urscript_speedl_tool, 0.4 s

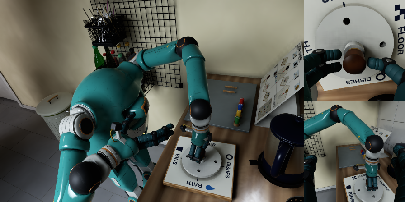R -73 424 468, 62 7 78, 78 -4 -62, 126, tips 0 -75 146, 12 74 147, -12 74 147. L 93 700 553, 0 100 1, 59 0 81, 38, tips 0 28 129, 12 -27 130, -12 -27 131. Base. Camera 777, -9 59 80, 99 15 0

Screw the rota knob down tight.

speedl(in_tool([0.000, 0.000, 0.000, 0.00, 0.00, 0.00]), a=5) # right
rq_move(0) # right
set_thumb([0.000, 0.000, 0.000]) # right
set_index([0.000, 0.000, 0.000]) # right
set_middle([0.000, 0.000, 0.000]) # right
speedl(in_tool([0.000, -0.001, 0.000, 0.00, 0.00, -0.01]), a=5) # left
rq_move(197) # left
set_thumb([0.000, -0.014, 0.000]) # left
set_index([0.000, 0.013, 0.000]) # left
set_middle([0.000, 0.014, 0.000]) # left
set_base([0.000, 0.000, 0.000])
